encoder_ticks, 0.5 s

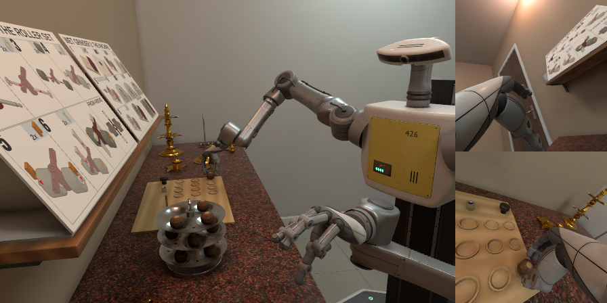R joints 62 117 -105 111 45 -41 110, 409 -755 47, 6 3 -100, 39 -92 0, 38, tips 14 24 134, 26 78 135, 7 78 135, -11 44 71. L joints 41 47 -47 115 -33 -71 94, 722 212 237, 89 2 -46, -44 -23 -87, 104, tips 9 10 133, 25 -111 135, 7 -113 136, -11 -44 71. Torso joints 578. Base. Camera 1027 575 558, -46 -85 -27, -87 49 -5
2755,3374,849,3313,2558,1583,3300,38,14,24,134,26,78,135,7,78,135,-11,44,71,2517,2583,1508,3352,1671,1238,3116,104,9,10,133,25,-111,135,7,-113,136,-11,-44,71,578,0,0,2048

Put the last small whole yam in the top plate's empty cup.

2747,3364,840,3306,2540,1592,3322,23,16,31,134,26,70,135,7,68,135,-11,44,71,2516,2583,1508,3352,1670,1238,3116,104,9,10,133,26,-113,135,6,-113,136,-11,-44,71,578,0,0,2048
